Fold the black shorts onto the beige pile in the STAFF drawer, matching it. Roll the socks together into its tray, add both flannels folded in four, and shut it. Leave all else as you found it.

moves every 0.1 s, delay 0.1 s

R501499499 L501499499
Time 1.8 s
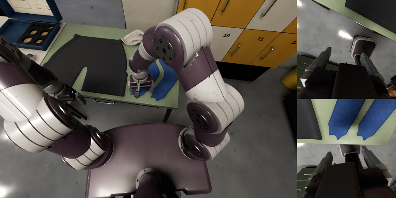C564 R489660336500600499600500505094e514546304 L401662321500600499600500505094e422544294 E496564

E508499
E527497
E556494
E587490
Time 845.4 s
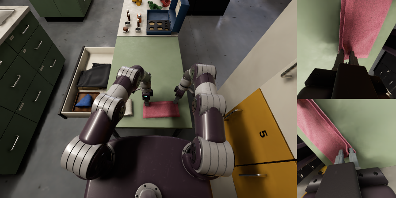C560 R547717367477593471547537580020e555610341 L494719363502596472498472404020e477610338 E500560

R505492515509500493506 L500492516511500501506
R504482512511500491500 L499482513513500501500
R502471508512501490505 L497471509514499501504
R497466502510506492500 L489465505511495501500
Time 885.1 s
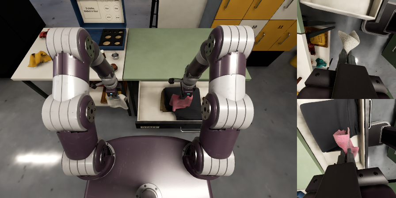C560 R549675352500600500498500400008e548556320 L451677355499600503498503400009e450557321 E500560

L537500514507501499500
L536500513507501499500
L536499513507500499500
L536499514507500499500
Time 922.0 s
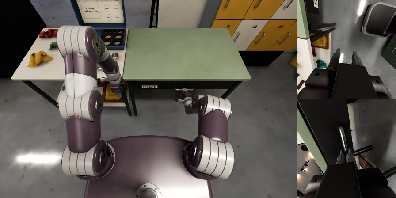C560 R570726401501533594499594467011e562642322 L453678362500600500499500400039e452559327 E500560

hold
hold
hold
R500498508
R500498516
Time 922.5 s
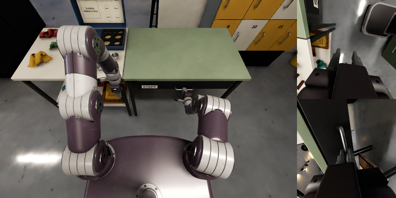C560 R570726402501533594499594467011e562642322 L453678362500600500499500400039e452559326 E500560

R500498517
R499498513
R499498506
hold
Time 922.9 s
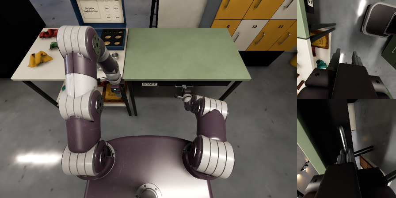C560 R570726409501533594499594467011e561645323 L453678362500600500499500400039e452559327 E500560

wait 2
R500498499
R500498501
R500498503
R500498503
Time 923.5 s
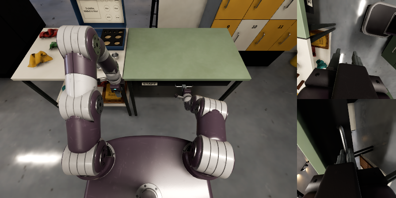C560 R570726409501533594499594467011e561646323 L453678362500600500499500400039e452559326 E500560

hold
hold
hold
R499498499
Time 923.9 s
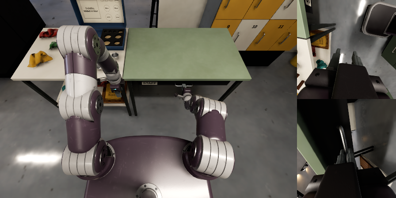C560 R570726410501533594499594467011e561646323 L453678361500600500499500400039e452559326 E500560

R499498501
R500498501
hold
hold
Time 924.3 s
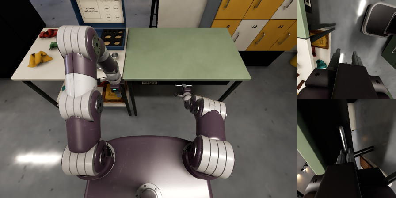C560 R570726412501533594499594467011e561647323 L453678362500600500499500400039e452559327 E500560

hold
R500498502
R500498505
hold
R500498505
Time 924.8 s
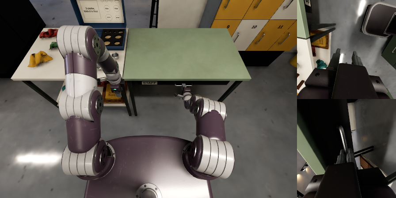C560 R570726412501533594499594467011e561647324 L453678362500600500499500400039e452559327 E500560

hold
hold
R500499502501500500521
R500499500
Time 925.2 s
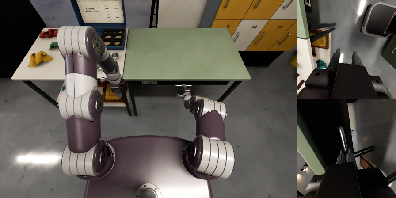C560 R570726412501533594499594467011e561647324 L453678362500600500499500400039e452559327 E500560

R500499497
R499498492500500500504
R499494485
R500492478500500500504
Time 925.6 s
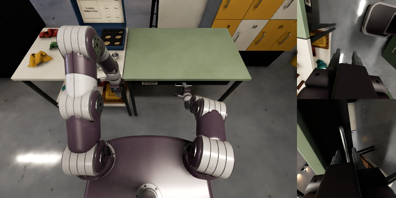C560 R570725410501532595499595468036e561646323 L453678362500600500499500400039e452559326 E500560

R500491476
R500490474499500500504
R500485470496500500500
R500481465493500500503e506460496 Le500502501
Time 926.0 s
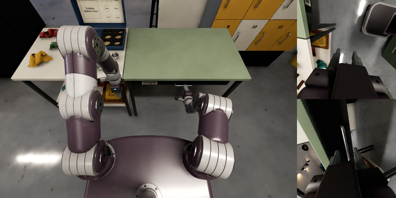C560 R570722400501533594499594467044e563638323 L453678362500600500499500400039e452559327 E500560

R500479463491500500500e506457494 Le500500500
R499478463490499500503
R499478463490499500500
R500480465491500500500
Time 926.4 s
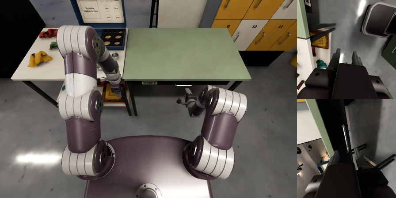C560 R570713385501545589500589455050e566619321 L453678362500600500499500400039e452559327 E500560

R499488478494500500500
R499496492
hold
hold
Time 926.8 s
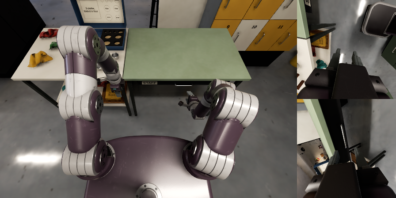C560 R570707375501553585499585447050e567608319 L453678362500600500499500400039e452559327 E500560

hold
hold
hold
hold
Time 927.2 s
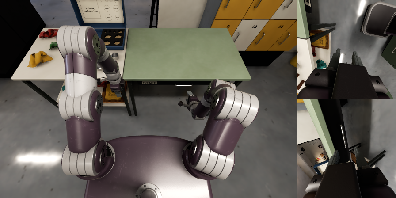C560 R570708375501553585499585447050e567608319 L453678362500600500499500400039e452559327 E500560

hold
hold
hold
hold
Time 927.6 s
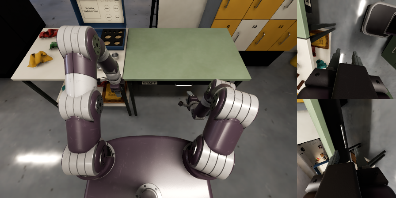C560 R570708375501553585499585447050e567608319 L453678362500600500499500400039e452559327 E500560

done
